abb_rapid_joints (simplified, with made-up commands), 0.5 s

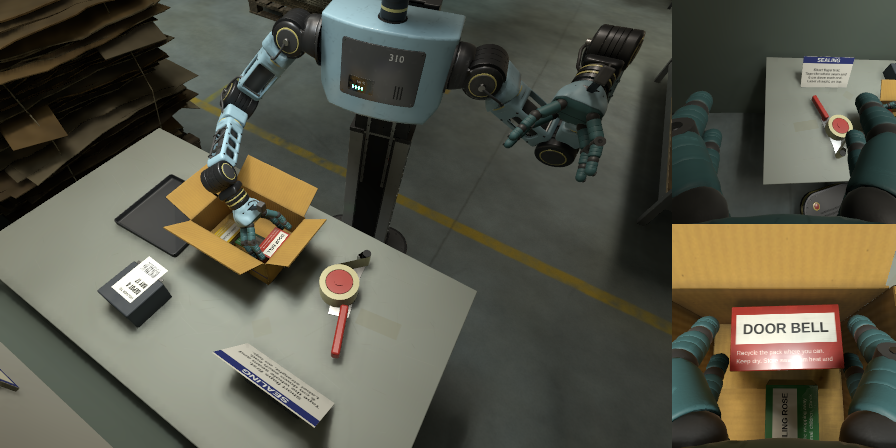R joints 4 41 -18 102 75 -70 27, 433 -178 89, 14 63 -77, 98 -21 0, 104, tips 19 -61 131, 19 60 131, -19 61 131, -19 -60 131. L joints -7 54 69 141 -84 98 -77, 352 359 508, 81 -26 -53, -27 -96 6, 112, tips 19 66 131, 19 -66 131, -19 -66 131, -19 66 131. Torso joints 758. Base. Camera 930 145 914, -59 -17 -79, -32 95 4
T_ROB_R: MoveAbsJ [3.9,41.1,-18.1,101.6,74.9,-69.9,27.2], v10, fine, tool0;
T_ROB_R: g_MoveTo 104.1;
T_ROB_R: Set_thumb [18.8,-60.5,131.2];
T_ROB_R: Set_index [18.6,59.8,131.4];
T_ROB_R: Set_middle [-18.6,60.6,131.1];
T_ROB_R: Set_ring [-18.6,-60.2,131.4];
T_ROB_L: MoveAbsJ [-6.5,53.5,69.5,141.0,-84.2,98.0,-76.7], v10, fine, tool0;
T_ROB_L: g_MoveTo 111.7;
T_ROB_L: Set_thumb [18.6,66.1,131.0];
T_ROB_L: Set_index [18.6,-66.2,131.0];
T_ROB_L: Set_middle [-18.6,-66.2,131.0];
T_ROB_L: Set_ring [-18.6,66.2,131.0];
Set_torso [757.6];
Set_base [0.0,0.0,0.0];

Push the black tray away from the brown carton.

T_ROB_R: MoveAbsJ [9.1,47.4,-11.8,114.3,81.7,-80.4,40.7], v200, fine, tool0;
T_ROB_R: g_MoveTo 104.9;
T_ROB_R: Set_index [18.6,60.0,131.3];
T_ROB_R: Set_middle [-18.6,60.0,131.2];
T_ROB_R: Set_ring [-18.6,-60.3,131.3];
Set_base [0.0,0.1,0.0];
